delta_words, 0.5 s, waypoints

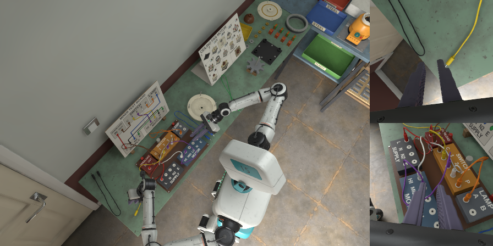R 129 1668 611, -62 68 -40, -43 13 89, 20. L -205 1678 237, -38 91 -17, 88 42 24, 23. Base. Camera 1825, 4 92 39, 100 -5 0

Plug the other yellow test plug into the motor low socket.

R right 60 up 20 away 130 cw 32 tipright 27 L right 20 down 50 away 5 tipnear 31 cw 19 tipright 13 open 1 B500500500
